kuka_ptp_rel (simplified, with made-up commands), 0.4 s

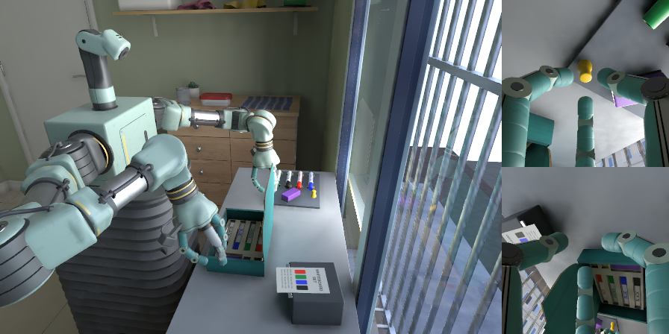R joints 100 69 -84 137 -131 110 77, 408 -302 159, 34 0 -94, -66 71 -24, 39, tips 0 -28 146, 24 14 146, -24 14 146. L joints 70 41 -66 114 -147 124 90, 474 181 53, 10 -6 -99, 41 91 -1, 29, tips 0 23 147, 20 -11 146, -20 -11 146. Torso joints 263. Base. Camera 573 -820 626, -14 89 -44, 99 15 -2

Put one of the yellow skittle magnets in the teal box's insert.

R: GRIP(39.6)
L: PTP_REL {A1 -1.06, A2 0.03, A3 -0.20, A4 -0.25, A5 -0.48, A6 -1.05, A7 0.18}
L: GRIP(29.6)
